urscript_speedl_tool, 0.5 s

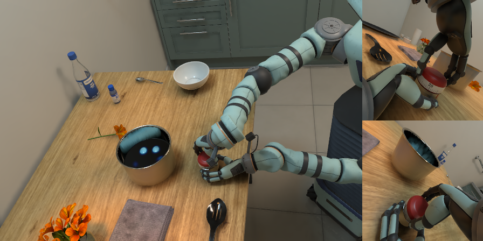R -79 819 639, 0 100 0, -69 0 72, 55, tips 11 5 105, 17 74 105, 3 73 105. L -77 856 637, -76 29 58, 61 0 80, 56, tips 14 -4 104, 18 -73 105, 3 -73 105. Camera 874, -14 70 70, 98 19 0

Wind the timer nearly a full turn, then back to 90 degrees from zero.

speedl(in_tool([0.000, 0.001, 0.000, 0.00, 0.00, 0.00]), a=5) # right
rq_move(51) # right
set_thumb([-0.007, -0.032, 0.000]) # right
set_index([0.000, 0.025, 0.000]) # right
set_middle([-0.002, 0.021, 0.002]) # right
speedl(in_tool([0.000, 0.000, 0.000, 0.00, 0.00, 0.00]), a=5) # left
rq_move(125) # left
set_thumb([-0.003, 0.001, 0.001]) # left
set_index([0.000, 0.000, 0.000]) # left
set_middle([0.000, 0.000, 0.000]) # left
